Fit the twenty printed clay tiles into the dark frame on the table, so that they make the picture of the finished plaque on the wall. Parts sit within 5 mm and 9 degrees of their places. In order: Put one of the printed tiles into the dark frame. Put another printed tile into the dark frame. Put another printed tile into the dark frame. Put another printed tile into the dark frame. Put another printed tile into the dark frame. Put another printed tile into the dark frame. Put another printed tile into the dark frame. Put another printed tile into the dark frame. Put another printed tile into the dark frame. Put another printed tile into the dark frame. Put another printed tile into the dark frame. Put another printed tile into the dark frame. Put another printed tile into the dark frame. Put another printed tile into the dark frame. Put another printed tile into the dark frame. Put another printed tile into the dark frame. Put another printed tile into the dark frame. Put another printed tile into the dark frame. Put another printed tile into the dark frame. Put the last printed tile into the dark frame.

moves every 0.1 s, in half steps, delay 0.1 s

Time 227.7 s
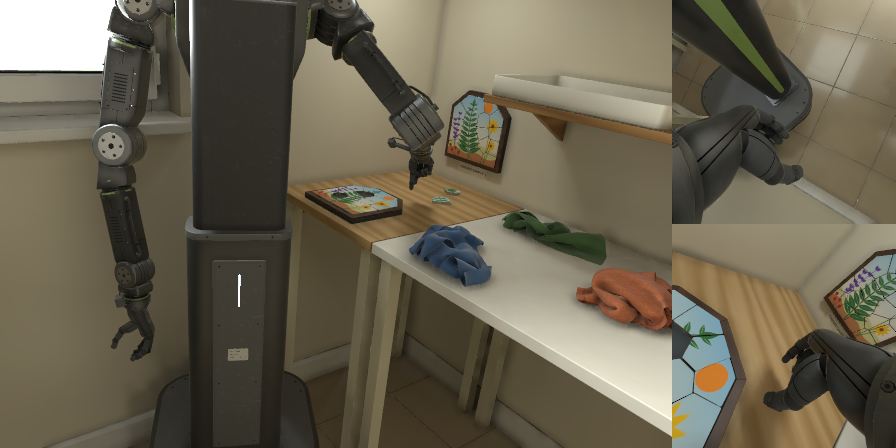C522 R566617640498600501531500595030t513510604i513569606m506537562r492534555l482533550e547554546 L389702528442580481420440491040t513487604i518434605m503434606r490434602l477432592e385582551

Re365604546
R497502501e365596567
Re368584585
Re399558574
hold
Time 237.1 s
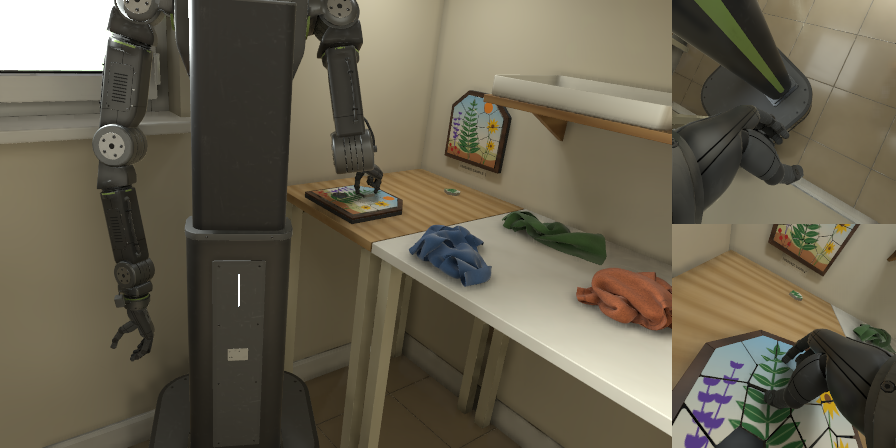C522 R532626643494598520595500530029t513511605i512568606m506538553r492535547l482535543e515575551 L388702528442580481420440491040t513487604i518434605m503434606r490434602l477432592e385582551

R509476505m500500501r500500501l500500501
R526464515i500499500m500499504l500499503
R548458524t500501500m500499506r500499505
R574458539m500499506r500499503l501499504e553500536
R593466547m500500505r500498503l500500503e563500547
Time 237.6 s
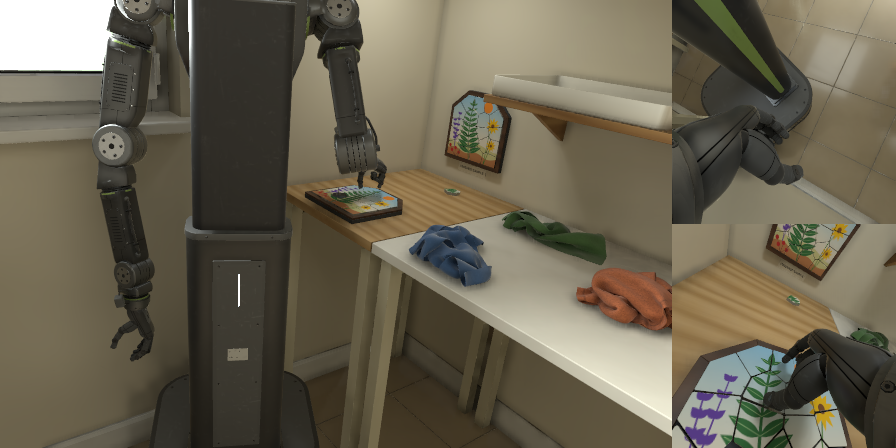C522 R536621645494598520595500530030t512509605i512569606m506537557r492534549l481534545e517575553 L388702528443580481420440491040t513487604i518434605m503434606r490434602l477432592e385582551

R605474554r500500504e568496554
R612482558l500500501e565494559
R614486559r500501503l500500501e564490563
R614492559l501499502e562486566
R614496559497500498500e560484570
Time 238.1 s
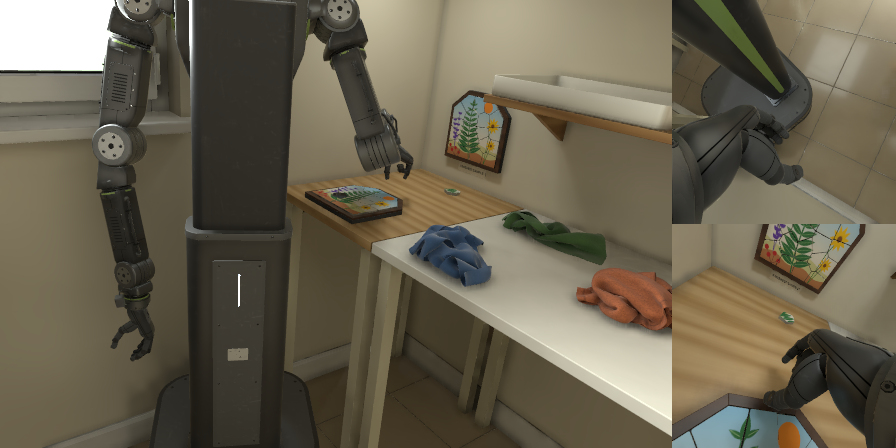C522 R557616655494598519595500530030t513510605i512568606m506537562r492534555l482534548e531574564 L388702528442580481420440491040t513487604i518434605m503434606r490434602l477432592e385582551

R614500559495498497500e559480574
R614504559491496495500e557474579
R613508560490494494500e555470586
R613512560486492492500
R611514559483492493500
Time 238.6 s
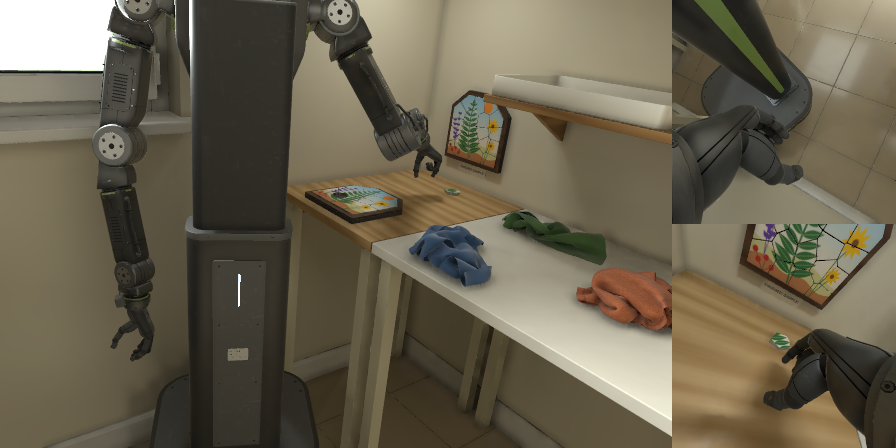C522 R581617668495599515595500532030t513510605i512568606m506537562r492534556l482533550e543570580 L388702528442579481420440491040t513487604i518434605m503434606r490434602l477432592e385582551

R602516555483492490500
R588518547483492490500
R568520533486494492500
R547520522490494494500
R525514512
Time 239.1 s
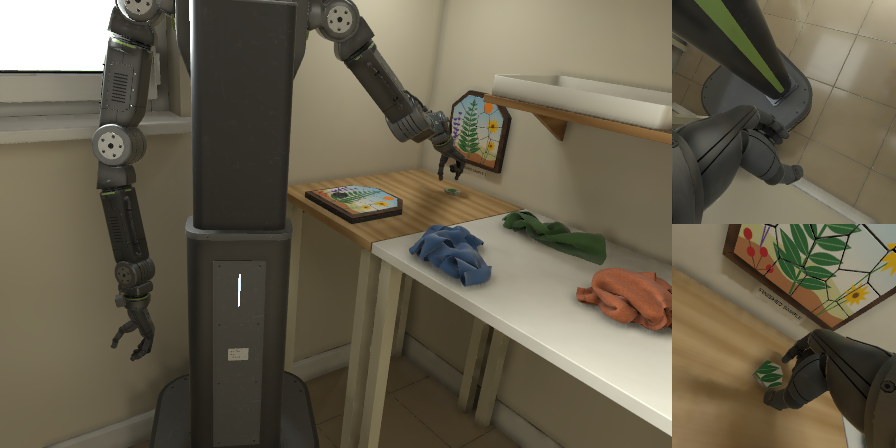C522 R602621679498600503593500537030t513510605i512568606m506537562r492534556l482533550e550562601 L388702528442579481420440491040t513487604i518434605m503434606r490434602l477432592e384582551

R510508503497498496500
hold
R498500499
hold
hold
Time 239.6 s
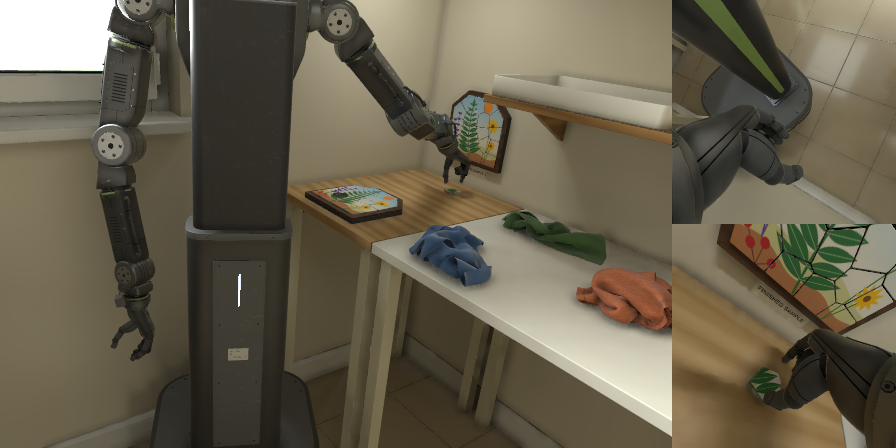C522 R605623680500600500592500539030t513510605i512568606m506537562r492534556l482533550e550560605 L388702528442579481420440491040t513487604i518434605m503434606r490434602l477432592e384582551

R497514498
R497528498
R497536496
R498536499
R498530499
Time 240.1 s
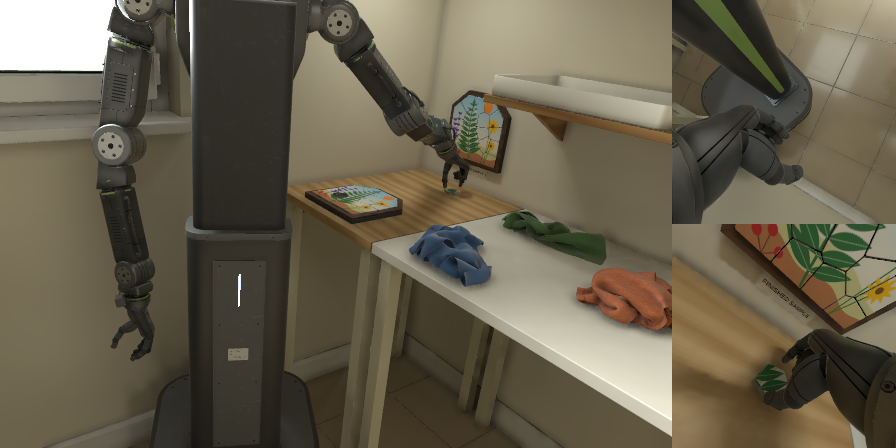C522 R605628680500600500592500539030t513510605i512568606m506537562r492534556l482533550e549561607 L388702528442579481420440491040t513487604i518434605m503434606r490434602l477432592e384582551

R498522499
hold
hold
hold
Rt500502500i500497500
Rt500505500i500495500
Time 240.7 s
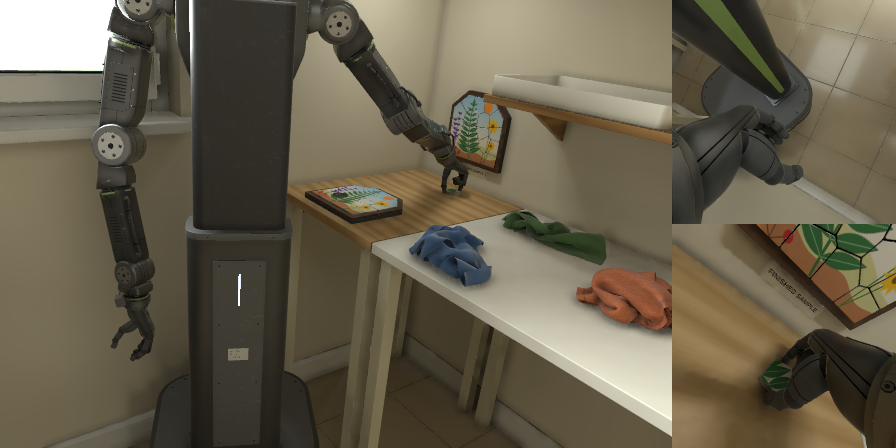C522 R605631680500600500592500539029t513510605i512568606m506537562r492534556l482533550e547561610 L388702528442579481420440491040t513487604i518434605m503434606r490434602l477432592e384582551

Ri500495500
Rt500501500
Rt500504499i501495499
Rt500509498i501491498m500500497r500500497l500500498
R497496498t501510499
R495488497500498500500t501510499i501491499l501500498
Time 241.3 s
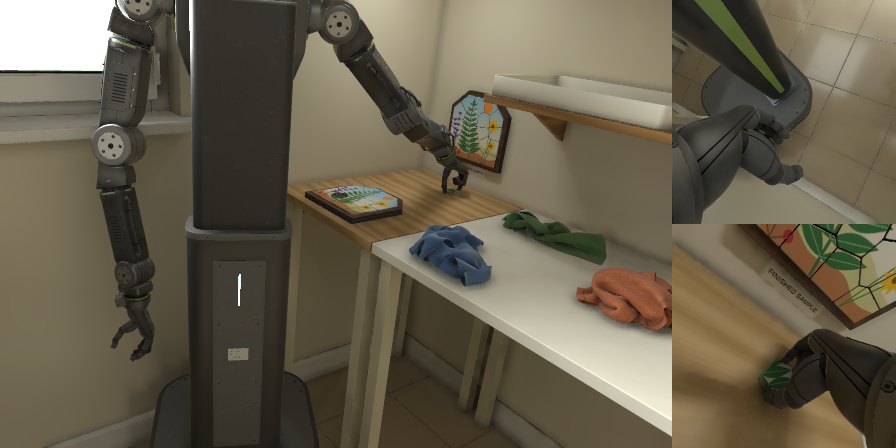C522 R605631680500600500592500539025t513513604i513564605m506537561r492534555l482533549e547561610 L388702528442579481420440491040t513487604i518434605m503434606r490434602l477432592e384582551

R493476496500494500500m500500497r500500498l501500498
R486464492500486500500r500500498
R476460486500476500500m500500497r500500498l500500498
R463460480500464500500
R454464477500456500500m500500498r500500498l500500498
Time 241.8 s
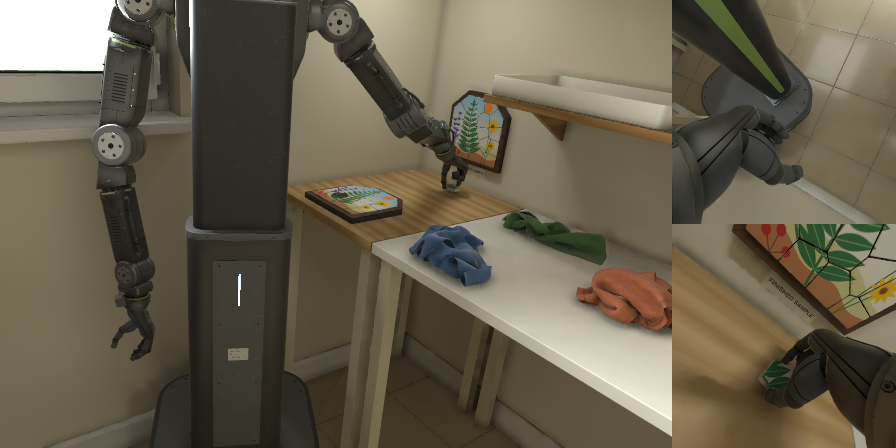C522 R603627679501600500589500545024t513513605i513564605m506537556r492534551l483533546e549561603 L388702528442579481420440491040t513487604i518434605m503434606r490434602l477432592e384582551

R447468473500452500500
R444472473501450503500m500500498r500500498l500501498e533480424
R444478473501450503500e532474431
R444482473499450502500
R444484473499450502500m500501499r500501499l500501499
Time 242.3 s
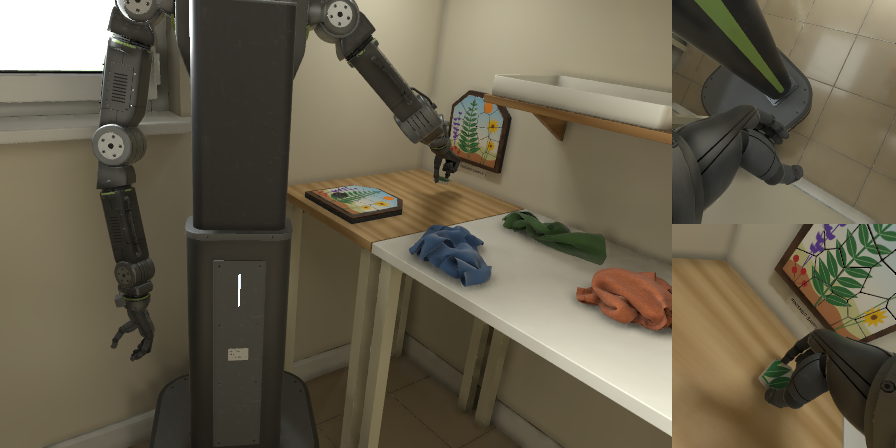C522 R593621674501600500570499571024t513513605i513564605m506537554r492534549l482534544e555560587 L388702528442579481420440491040t513487604i518434605m503434606r490434602l477432592e385582551

R444486473499448502500
R444486473501448503500
R444488473502448501500
R442490472500450500500r499501499
R442490472500450500500
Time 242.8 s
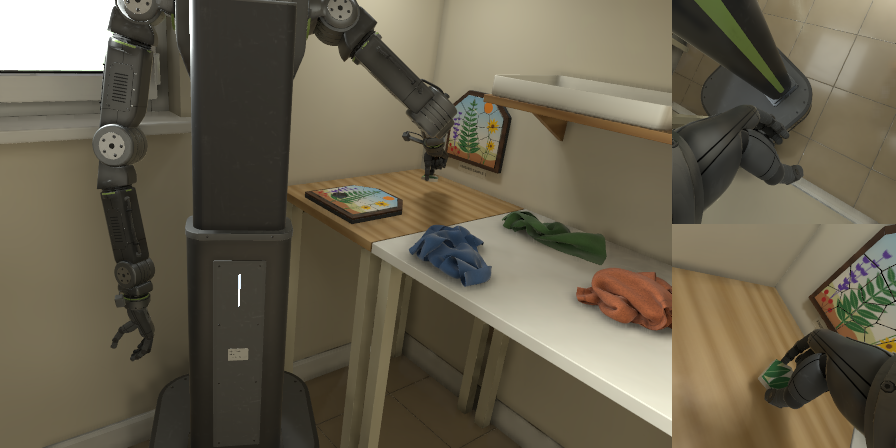C522 R582618669501600500540500592025t513513605i513564605m506538553r492535548l482535543e561553576 L388702528442579481420440491040t513487604i518434605m503434606r490434602l477432592e385582551

R442492472499450502500
R442492472499450502500
R442494472499450502500
R440494471499450502500
R439496470499450502500
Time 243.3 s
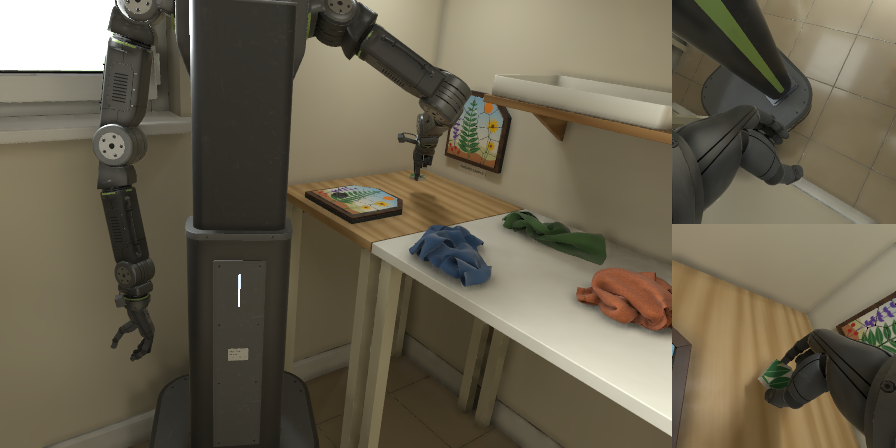C522 R570616663501600500505500600025t513513605i513564605m506538553r491535547l482535543e566543572 L388702528442579481420440491040t513487604i518434605m503434606r490434602l477432592e385582551

R439496470499450502500
R439496470499450502500e516466504
R438498472502448501500e507482499
R436498471502448501500e502492497
R434498470500448500500
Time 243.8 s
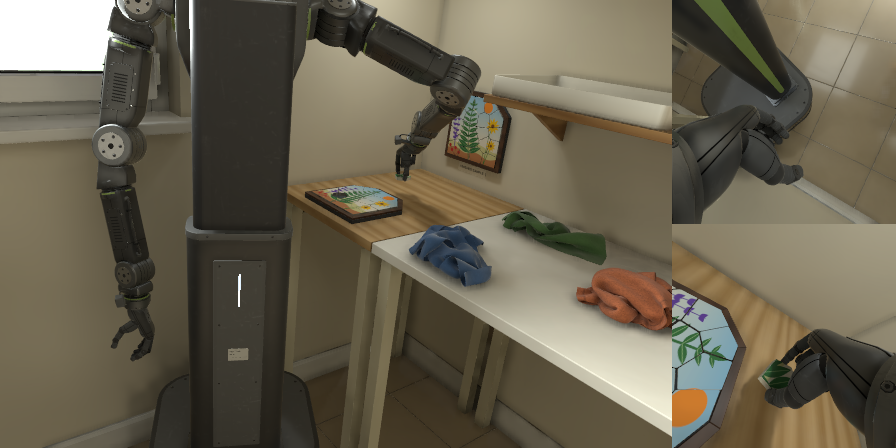C522 R558616657501600500469500595025t513513605i513564605m506538553r491535547l482535543e570534572 L389702528442579481420440491040t513487604i518434605m503434606r490434602l477432592e384582551

R435500469499450502500
R432500469499450502500
R431502468500450500500
R427502466500450500500
R424504464500450500500
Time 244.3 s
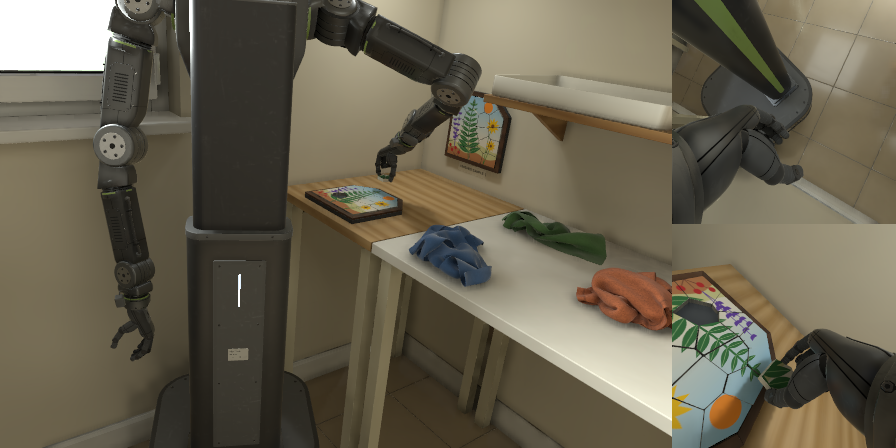C522 R544616650500600500437500578025t513513605i513564605m506538553r491535547l482535543e570533572 L388702528442579481420440491040t513487604i518434605m503434606r490434602l477432592e385582551

R420506463499450502500
R411510458499450502500
R403512453499452502500e501506528
R399518451500464500500e499510522
R404522454500476500500
